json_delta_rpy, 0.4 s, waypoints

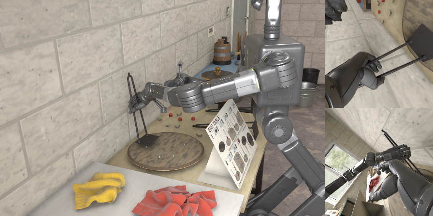R 392 -202 298, -35 94 1, 93 35 4, 88, tips 15 -5 124, 21 98 125, 4 98 125, -13 99 121, -28 97 106. L 617 -155 203, 79 -8 -60, 20 97 14, 20, tips 16 -26 122, 21 -65 123, 4 -58 121, -12 -65 122, -27 -64 109. Base. Camera 381 1360 818, 5 -93 -37, -100 -4 -4

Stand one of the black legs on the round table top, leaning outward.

{"right": {"position": {"x": -0.3, "y": 0.2, "z": 0.2}, "thumb": {"thumb_x": 0.0, "thumb_y": -0.6, "thumb_z": 0.1}, "index": {"index_x": -0.1, "index_y": -0.5, "index_z": -0.4}, "middle": {"middle_x": -0.3, "middle_y": -0.5, "middle_z": -0.4}, "ring": {"ring_x": 0.0, "ring_y": 0.2, "ring_z": 0.0}, "little": {"little_x": -0.3, "little_y": 1.7, "little_z": 0.0}}, "left": {"position": {"x": 3.1, "y": 2.6, "z": -2.6}, "rotation": {"roll": 0.5, "pitch": -1.0, "yaw": 3.7}, "grip": 0.07, "thumb": {"thumb_x": -1.1, "thumb_y": -29.3, "thumb_z": -10.7}, "index": {"index_x": 0.0, "index_y": 13.0, "index_z": -2.0}, "middle": {"middle_x": 0.0, "middle_y": 0.7, "middle_z": -0.4}, "ring": {"ring_x": 0.0, "ring_y": 0.3, "ring_z": 0.0}, "little": {"little_x": 0.7, "little_y": 0.0, "little_z": -0.1}}, "base": {"forward": 0.2, "left": 0.1, "turn_left": 0.0}}
